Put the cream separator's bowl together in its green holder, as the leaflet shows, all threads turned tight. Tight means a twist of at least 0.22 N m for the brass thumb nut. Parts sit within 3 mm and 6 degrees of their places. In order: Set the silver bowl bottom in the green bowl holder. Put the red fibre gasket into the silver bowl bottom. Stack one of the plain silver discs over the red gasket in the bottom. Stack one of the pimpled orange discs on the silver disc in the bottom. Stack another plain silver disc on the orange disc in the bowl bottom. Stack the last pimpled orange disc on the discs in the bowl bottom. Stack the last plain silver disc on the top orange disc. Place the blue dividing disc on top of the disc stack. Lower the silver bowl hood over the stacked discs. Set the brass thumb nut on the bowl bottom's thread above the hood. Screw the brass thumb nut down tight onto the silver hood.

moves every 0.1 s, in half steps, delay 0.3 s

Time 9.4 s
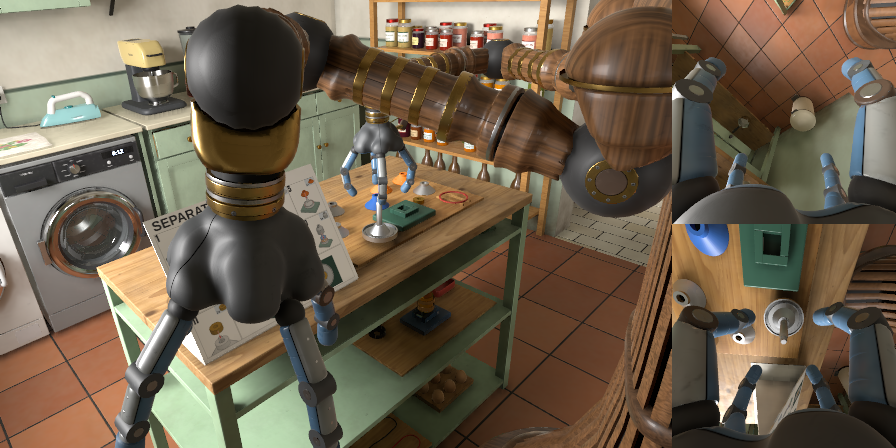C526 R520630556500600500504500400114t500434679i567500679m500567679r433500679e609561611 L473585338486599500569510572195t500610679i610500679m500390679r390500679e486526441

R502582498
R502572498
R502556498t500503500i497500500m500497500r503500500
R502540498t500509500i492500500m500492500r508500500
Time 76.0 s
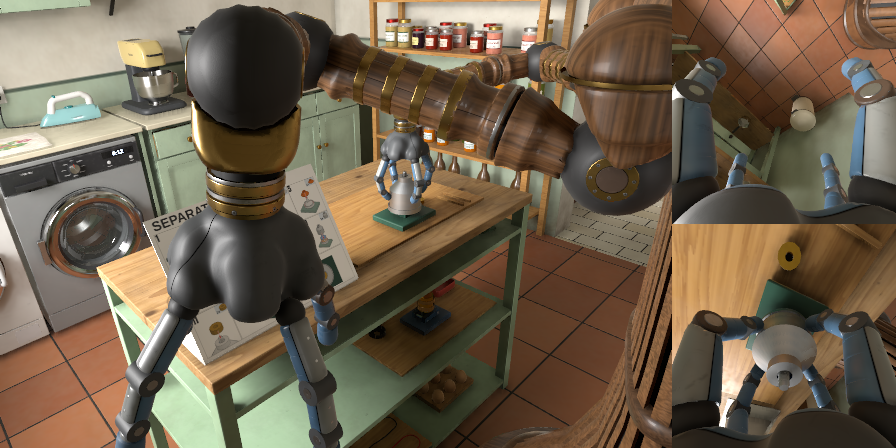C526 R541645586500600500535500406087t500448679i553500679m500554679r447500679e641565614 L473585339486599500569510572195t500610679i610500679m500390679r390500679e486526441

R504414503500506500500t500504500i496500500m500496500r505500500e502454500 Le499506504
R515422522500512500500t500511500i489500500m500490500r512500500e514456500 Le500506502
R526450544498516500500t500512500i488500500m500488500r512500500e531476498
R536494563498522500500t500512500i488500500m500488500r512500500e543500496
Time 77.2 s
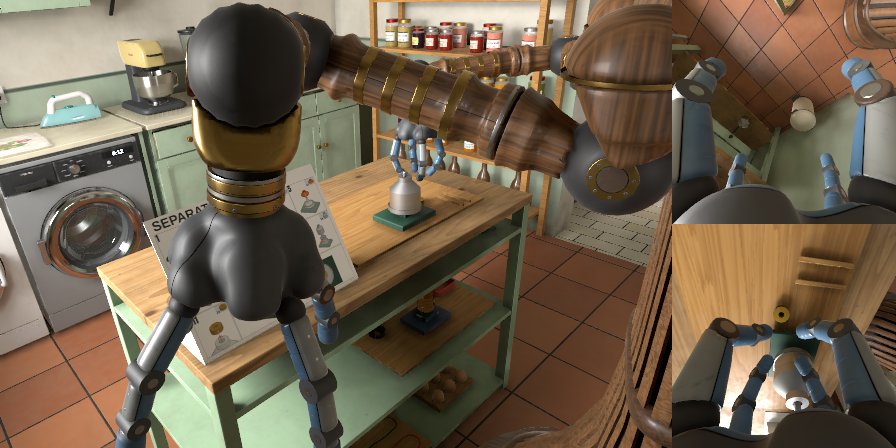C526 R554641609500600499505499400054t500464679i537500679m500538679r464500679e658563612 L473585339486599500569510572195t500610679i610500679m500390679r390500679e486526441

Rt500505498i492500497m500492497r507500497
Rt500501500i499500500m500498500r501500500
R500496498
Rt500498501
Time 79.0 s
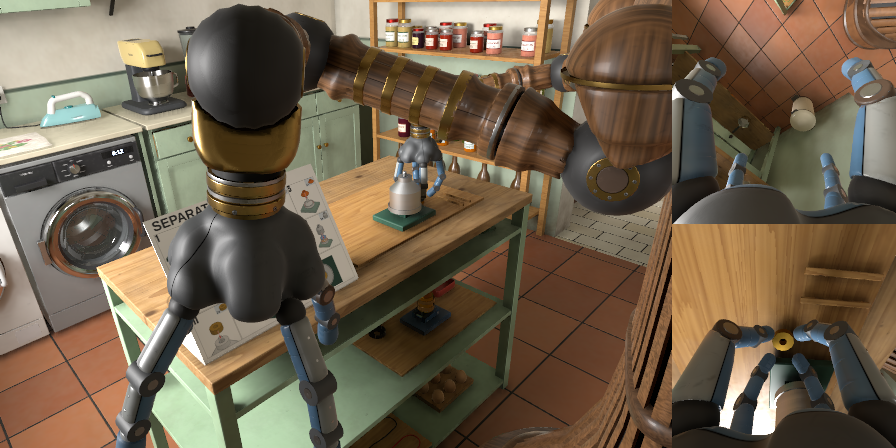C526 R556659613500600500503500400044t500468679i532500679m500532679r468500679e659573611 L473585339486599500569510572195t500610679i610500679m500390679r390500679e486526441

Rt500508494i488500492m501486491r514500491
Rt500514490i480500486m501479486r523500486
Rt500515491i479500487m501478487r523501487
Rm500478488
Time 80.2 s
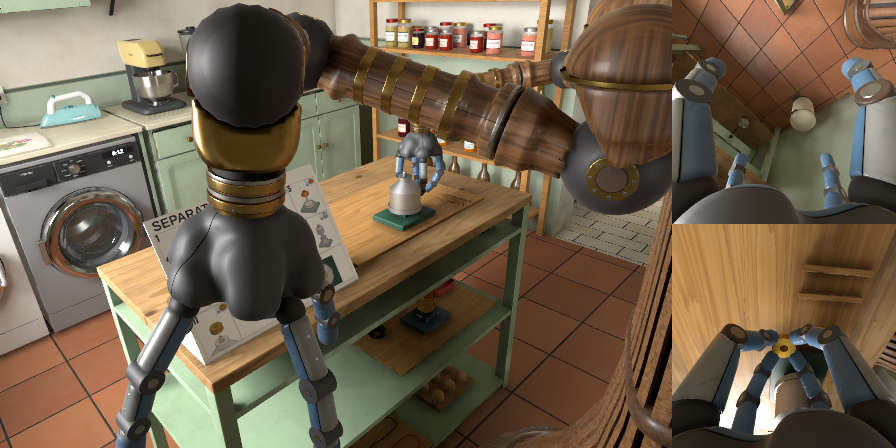C526 R555654612500600500503500400029t500476678i524500679m500525679r475500679e659569611 L473585339486599500569510572195t500610679i610500679m500390679r390500679e486526441

R468418439
R458448424e437468506
R458476424 Le499502504
R468498439
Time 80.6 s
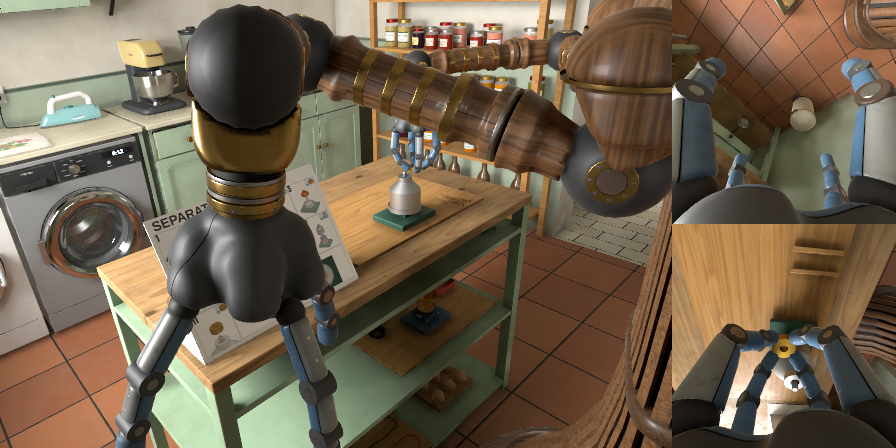C526 R550629603499600500503501400029t500476678i524500678m499524679r475500679e654557613 L473585339486599500569510572195t500610679i610500679m500390679r390500679e486527441

R483508461
R494506483
R501498496
hold
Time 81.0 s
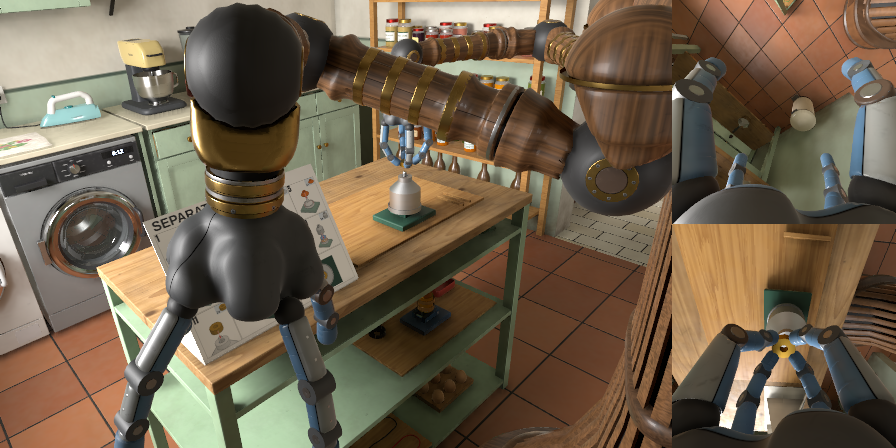C526 R542622589500600501503501400029t500476678i524500678m499524679r475500679e643551614 L473585339486599500569510572195t500610679i610500679m500390679r390500679e486526441

R502498498
hold
hold
R502506498i480500489
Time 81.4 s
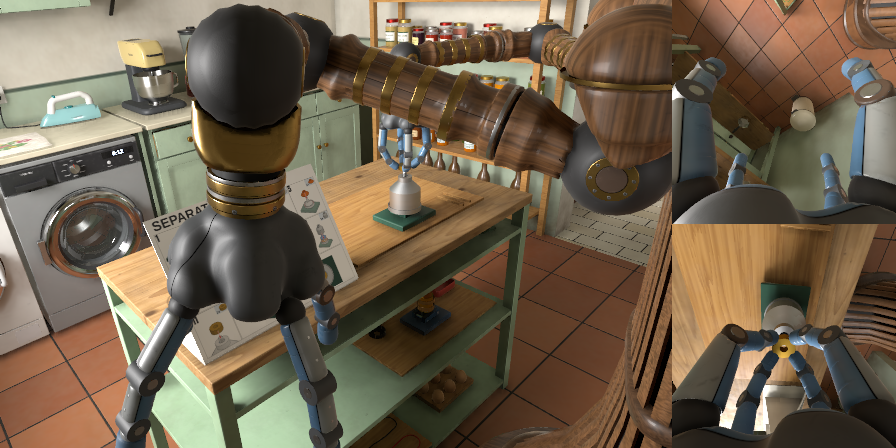C526 R541624586500600500503500400029t500476678i524500678m499524679r475500679e641552614 L473585339486599500569510572195t500610679i610500679m500390679r390500679e486526441

R502512498
R502516498
R502514498
R502508498
hold
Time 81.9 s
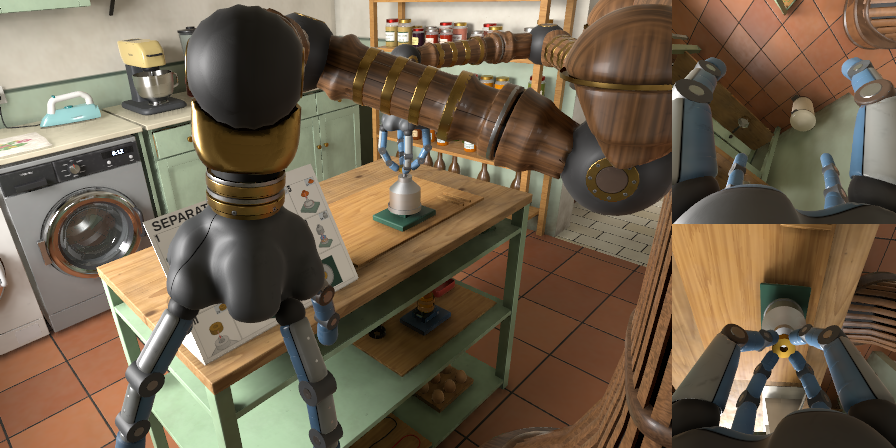C526 R541625586500600500503500400029t500476678i524500678m499524679r475500679e642554614 L473585338486599500569510572195t500610679i610500679m500390679r390500679e486526441

hold
R500500498500538500500t500513493i482500490m500480489r520500489
R500500498500578500500t500511495i484500492m500482491r518500491
R502498498500592500500i485500492m499483491r517500491e490498499
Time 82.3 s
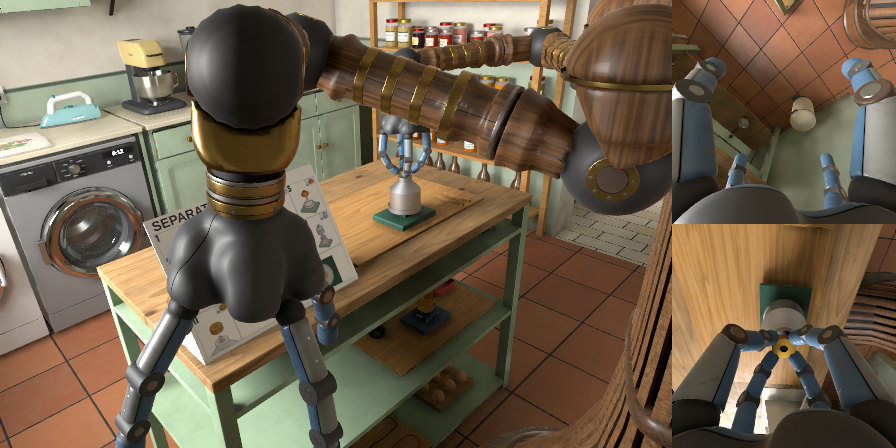C526 R541627586500600500503500400029t500476678i524500678m499524679r475500679e642555614 L473585338486599500569510572195t500610679i610500679m500390679r390500679e486526441

R502498498500592500500t500510495i485501493m498484492 Le501502504
R502498498500592500500r516499492
R502498498500594500500i486501493
R502498498500594500500r515499492e490500499
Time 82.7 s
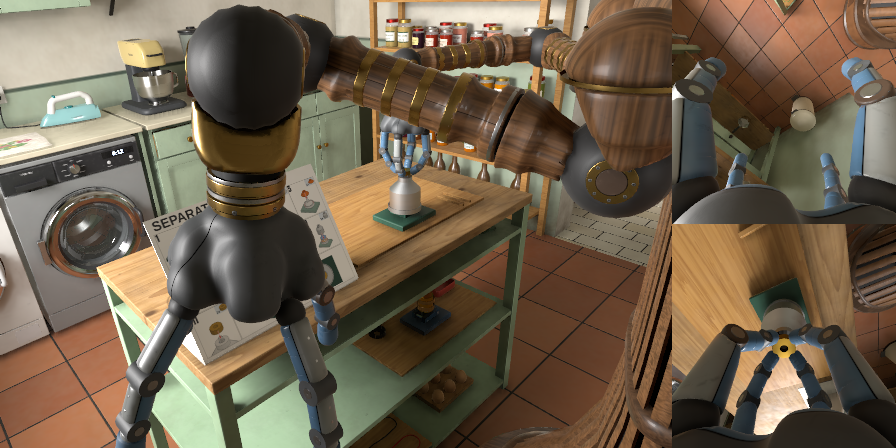C526 R541627586500600500450500413029t500476678i524499678m500525679r476500679e642555614 L473585339486599500569510572195t500610679i610500679m500390679r390500679e486527441

R502498498500592500500m498485492 Le501502504
R502498498500592500500
R502498498500592500500
R502498498500592500500
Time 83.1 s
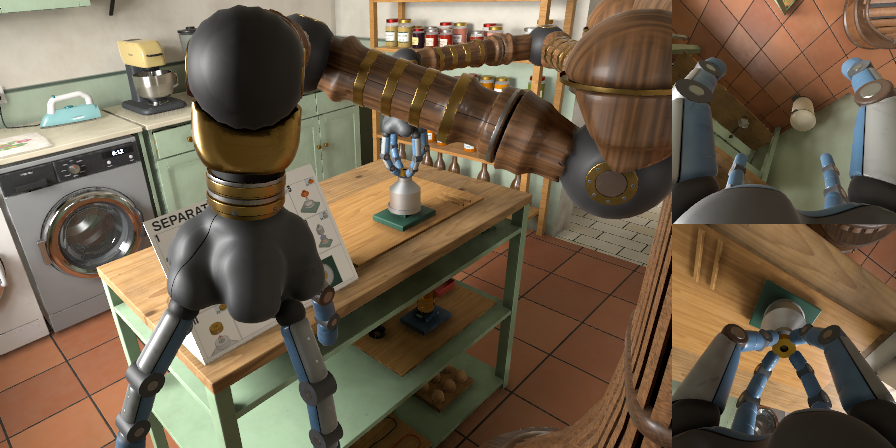C526 R541627586500600500406500467029t500476678i524500679m500525679r476500679e642554614 L473586338486599500569510572195t500610679i610500679m500390679r390500679e486527441

R502498498500592500500e494498499
R502498498500592500500
R502498498500592500500t500509496r515499493
R502498498500592500500e496496501
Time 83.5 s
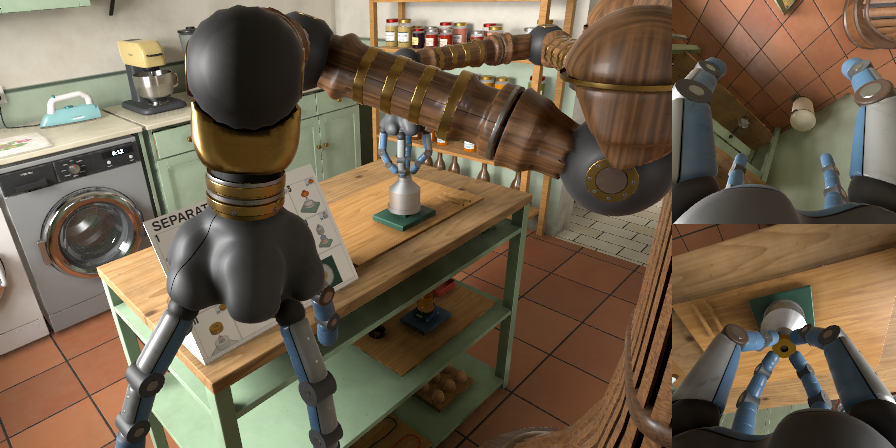C526 R541627586500600500404500527030t500476678i524500679m500525679r475500678e642554614 L473585338486599500569510572195t500610679i610500679m500390679r390500679e486526441

R502498498500592500500
R502498498500592500500e492492499
R504498499500592500500
R504498499500592500500
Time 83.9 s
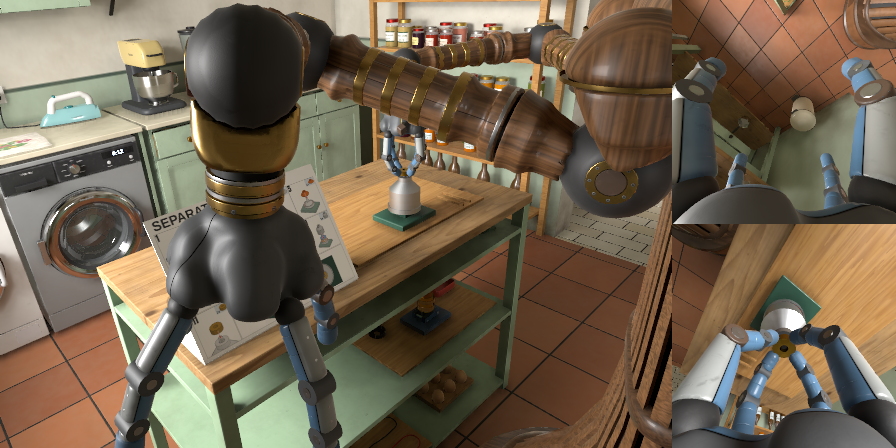C526 R541627586500600500452500588030t500476678i524500679m500525679r475500679e641553614 L473585339486599500569510572195t500610679i610500679m500390679r390500679e486526441

R502498498500592500500e498496502
R502498498500592500500t500506497i492501496m498491496r509499496
R502500498502592500500t500501499i498500499m500498499r502500499e496494501
R502498498502580500500t500499500i501500500m500501500r499500500
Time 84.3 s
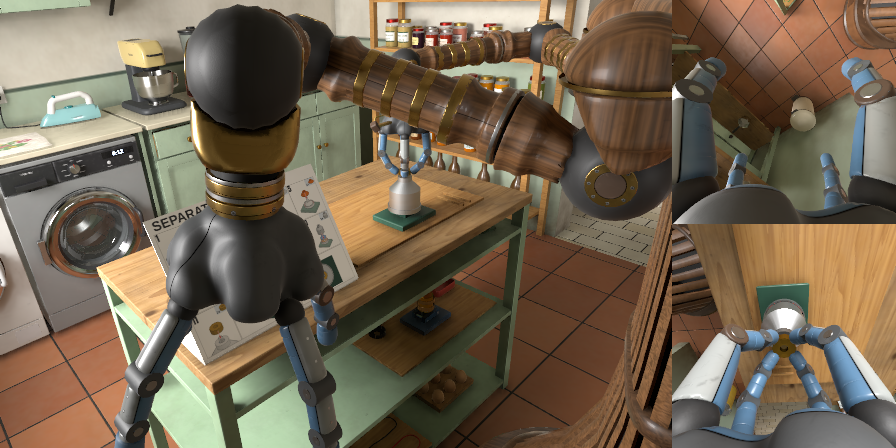C526 R541628586500600500520500598030t500476679i525500679m500525678r476500679e641552614 L473585338486599500569510572195t500610679i610500679m500390679r390500679e486527441

R504498499500512500500t500499500i501500500m500502500r498500500
R502500498500442500500t500499500i502501500m500502500r498500500e494502499
R502500498500410500500t500498500i502501500m500503500r497500500
R502498498500404500500t500496499i505500499m500505500r495500500
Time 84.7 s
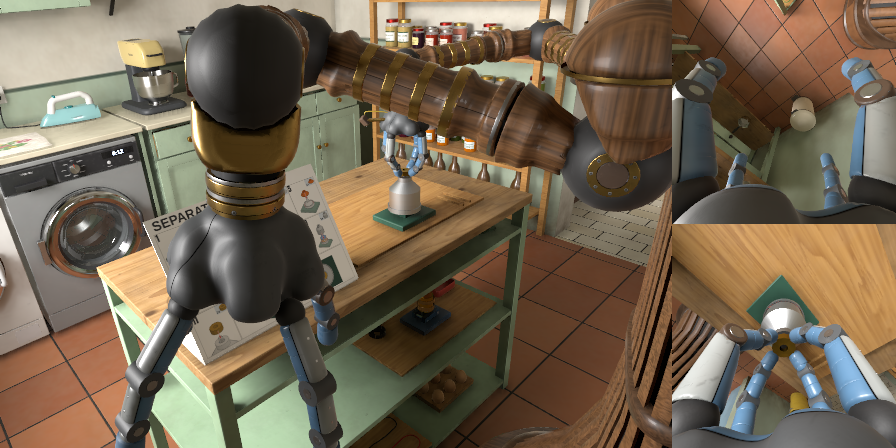C526 R541628586500600500571500570033t500474679i526499679m500526679r474500679e641551614 L473585338486599500569510572195t500610679i610500679m500390679r390500679e486525441

R502496498500404500500t500495499i505500499e496506501
R500498498500404500500t500497500i503500500
R500498498500404500500e494504501
R500498498500404500500 Le501508504
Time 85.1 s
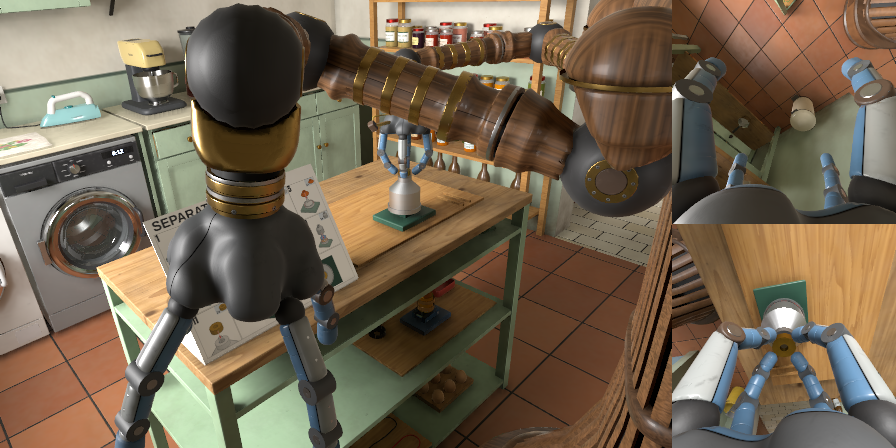C526 R541628586500600500513500599039t500470679i530500679m500529679r471500679e642552614 L473585339486599500569510572195t500610679i610500679m500390679r390500679e486526441

R500498498500406500500e492500499
R503498496500406500500
R502494498500404500500e494502501
R502498498500404500500
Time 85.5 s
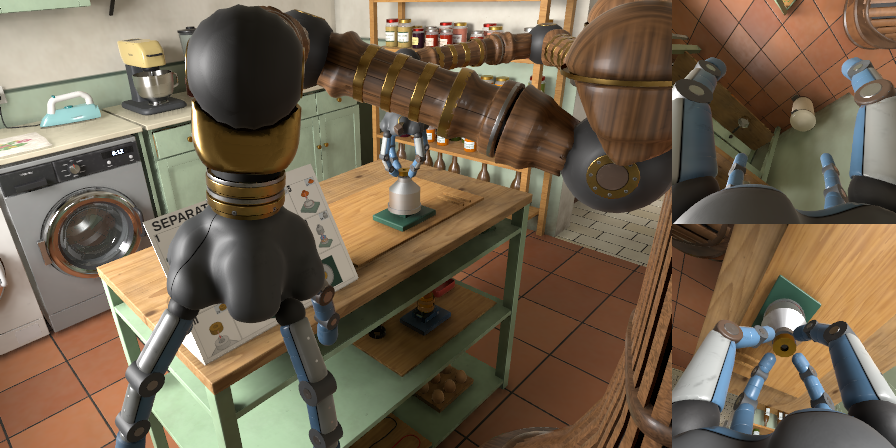C526 R541628586500600500443500582044t500468679i532500679m500531679r468500679e642553614 L473585338486599500569510572195t500610679i610500679m500390679r390500679e486525441

R500502498500406500500
R501502496500406500500e492506499
R500496498502404500500
R502496498502404500500e494502501
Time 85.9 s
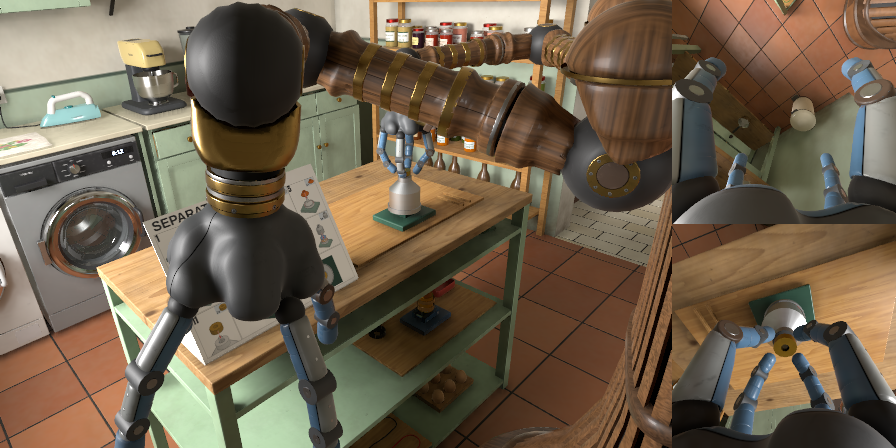C526 R541627586500600500405500532044t500468679i532500679m500531679r468500679e642553614 L473585338486599500569510571195t500610679i610500679m500390679r390500679e486525441

R502496498500406500500
R503500496500406500500e494502499
R500502498500406500500
R500496498500404500500e494502501
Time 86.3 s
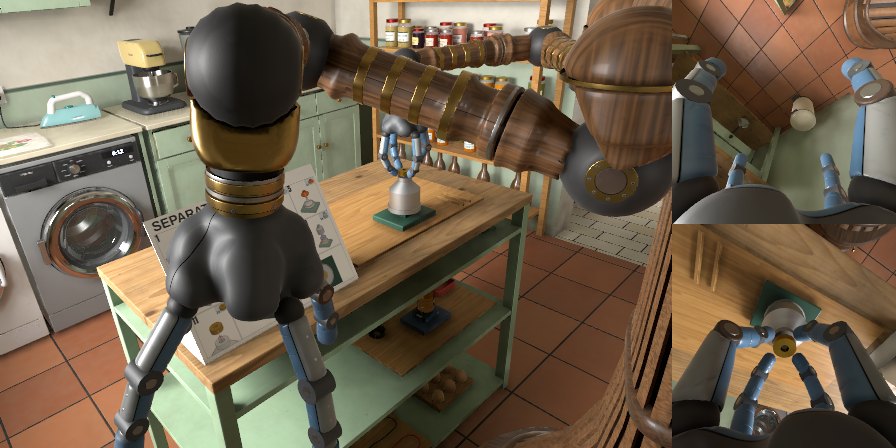C526 R541627586500600500412500452044t500468679i532500679m500531679r468500679e642554614 L473585339486599500569510571195t500610679i610500679m500390679r390500679e486526441

R500496498500404500500
R503500496500406500500
R502500498500406500500e496504499 Le501506504
R502496498502404500500
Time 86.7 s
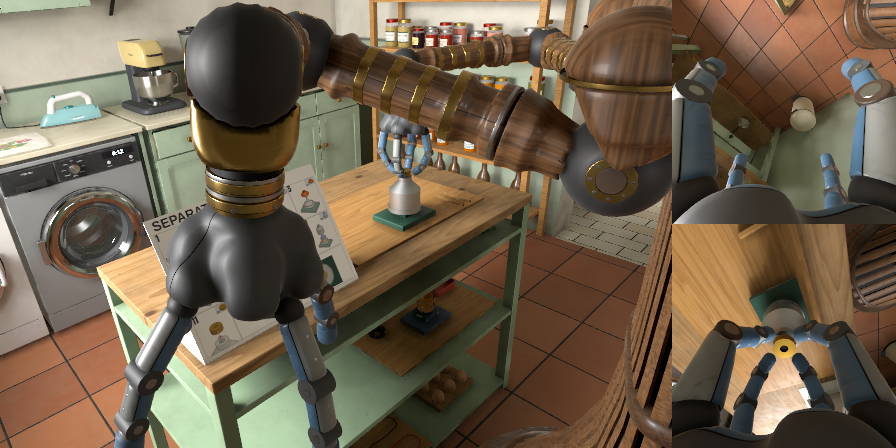C526 R541627586500600500458500409044t500468679i532500679m500531679r468500679e642555614 L473585339486599500569510572195t500610679i610500679m500390679r390500679e486526441

R502498498502404500500t500501500i499500500m500499500r501500500e496500499
R500498498500406500500t500507500i493500500m500494500r507500500
R500496498500406500500t500512500i488500500m500488500r512500500e496504501
R500496498500424500500t500512500i488500500m500488500r513500500
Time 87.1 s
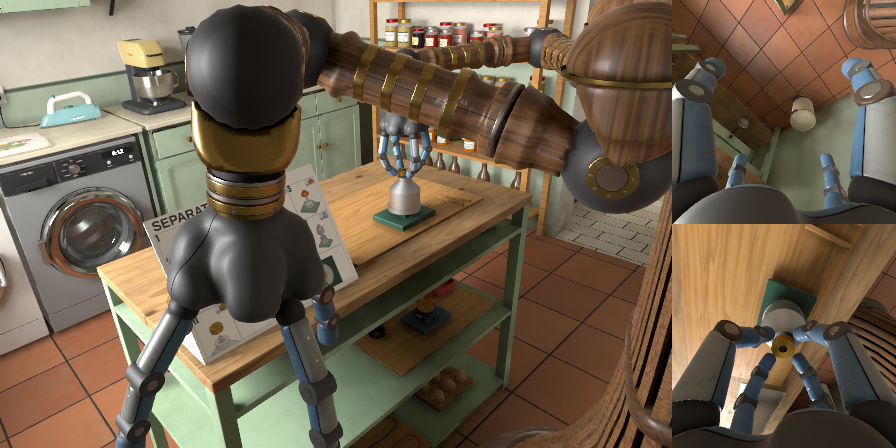C526 R541628586500600500537500407044t500468679i532500679m500531679r468500679e641556614 L473585339486599500569510572195t500610679i610500679m500390679r390500679e486525441

R503500496500462500500t500504500i488500500m500488500r504500500
R503502496500490500500t500504496i495500496m500495496r507501495
Rt500508494i490500493m500490493r513501492
Rt500513492i486501489m500486489r518502489
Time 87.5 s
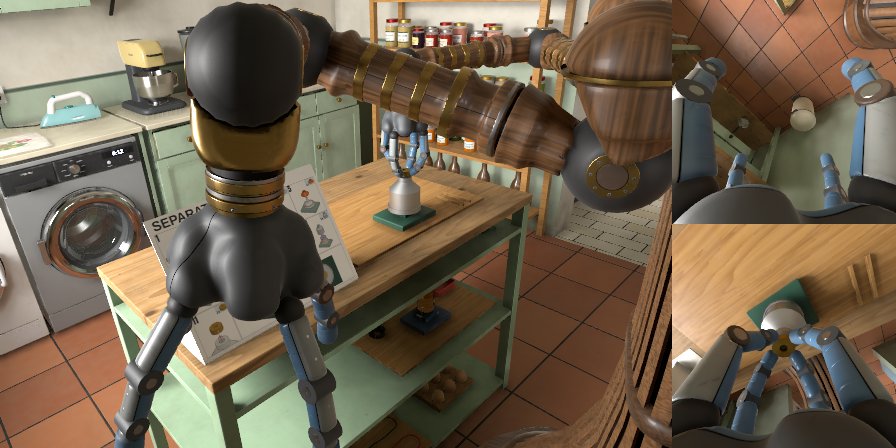C526 R541627586500600500582500443031t500475680i525500680m500526680r474499681e641556614 L473585339486599500569510571195t500610679i610500679m500390679r390500679e486525441

R502500498500520500500t500512494i486501492m500486492r517502491
R502500498500556500500i486500493r516501492e498498500
R504500499500584500500t500509496i488500494m499487494r514500493
R504498497500596500500t500510495i486501493m498486493r516499492
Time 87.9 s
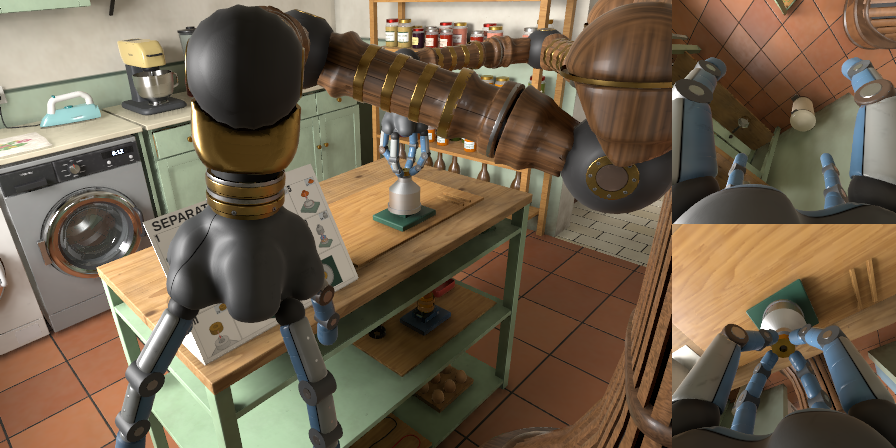C526 R541628586500600500585500447030t500475679i524500679m500525679r475499679e641556614 L473585339486599500569510572195t500610679i610500679m500390679r390500679e486525441

R502500498500598500500e496496501
R502500498500596500500
R502500498500596500500e494498499
R502498498500596500500
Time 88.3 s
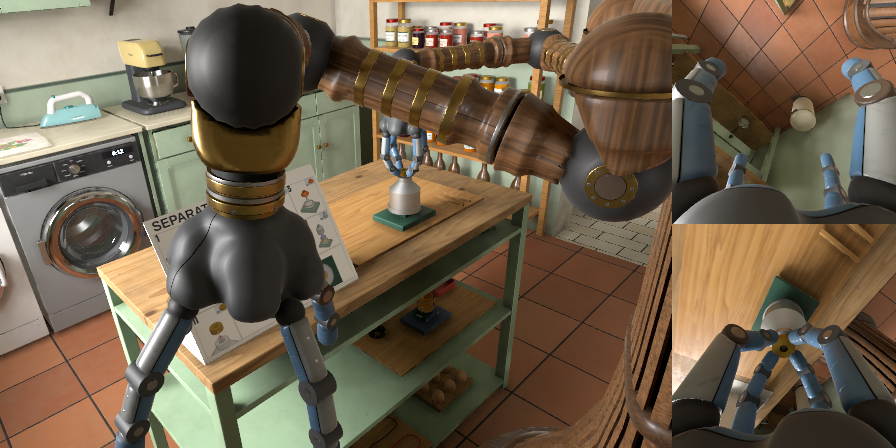C526 R541628586500600500535500406030t500476679i524499678m501525678r475500679e641556614 L473585338486599500569510572195t500610679i610500679m500390679r390500679e486526441

R502498498500596500500
R502500498500594500500e494496501
R502498498500594500500
R502500498500596500500e492496499
